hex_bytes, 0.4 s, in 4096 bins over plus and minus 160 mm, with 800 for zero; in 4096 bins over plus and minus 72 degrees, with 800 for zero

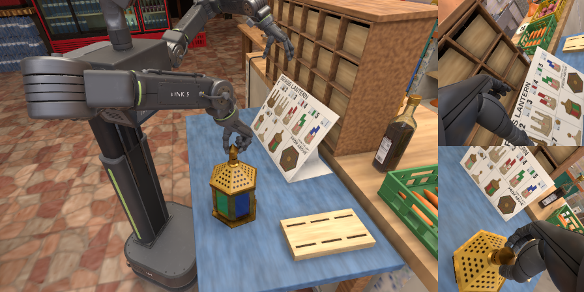R 16 425 547, -21 97 -10, 87 23 43, 27, tips 11 19 104, 20 59 105, 5 58 104, -8 33 50, -18 33 45. L 205 297 946, 0 100 0, -92 0 40, 81, tips 13 10 103, 18 -89 104, 3 -90 105, -11 -90 102, -24 -88 86. Base. Camera 683, -4 60 80, 100 6 0

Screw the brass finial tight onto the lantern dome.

7FD8007FE7FF933D0DD738017CE80F7FB8208047FF82080D7FF80F8097FD8127F68057FE7FF800800800000800800800800800800800800800800800800800800800800800800
